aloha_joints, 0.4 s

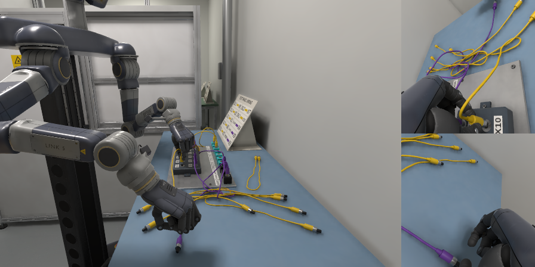R joints 71 63 -94 78 67 -44 -5, 546 -363 51, 0 0 -100, 97 23 0, 9, tips 17 29 107, 18 64 108, 7 43 74, -10 40 66, -21 39 59. L joints -19 5 -4 112 9 -78 -20, 419 33 76, 9 5 -99, -74 67 -4, 1, tips 20 -35 124, 18 -58 125, 6 -45 63, -10 -43 56, -22 -42 51. Torso joints 669. Base. Camera 715 -768 405, -25 93 -26, 97 26 -1
[-0.325, 0.080, -0.061, 1.951, 0.149, -1.356, -0.353, 0.01, 0.020, -0.035, 0.124, 0.018, -0.058, 0.125, 0.006, -0.045, 0.063, -0.010, -0.043, 0.056, -0.022, -0.042, 0.051, 1.245, 1.104, -1.639, 1.364, 1.177, -0.772, -0.088, 0.10, 0.017, 0.029, 0.107, 0.018, 0.064, 0.108, 0.007, 0.043, 0.074, -0.010, 0.040, 0.066, -0.021, 0.039, 0.059, 0.669, 0.000, 0.000, 0.000]

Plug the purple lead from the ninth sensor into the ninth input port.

[-0.324, 0.074, -0.061, 1.938, 0.150, -1.343, -0.356, 0.00, 0.022, -0.059, 0.114, 0.020, -0.035, 0.114, 0.006, -0.045, 0.063, -0.010, -0.043, 0.056, -0.021, -0.041, 0.052, 1.242, 1.104, -1.638, 1.361, 1.179, -0.772, -0.089, 0.09, 0.017, 0.029, 0.107, 0.018, 0.064, 0.108, 0.007, 0.044, 0.073, -0.010, 0.040, 0.066, -0.021, 0.040, 0.059, 0.669, 0.000, 0.000, 0.000]
